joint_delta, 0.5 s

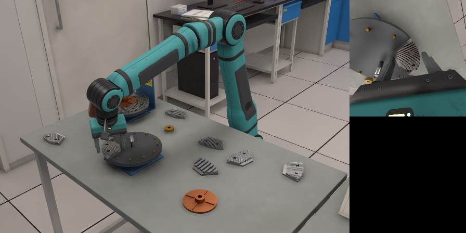R joints 13 10 95 -13 82 118, 697 -204 66, -16 -20 -97, 77 -63 0, 72. Camera 1467 632 753, -72 -52 -46, -57 82 -4

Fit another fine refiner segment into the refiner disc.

R508502453461548451506
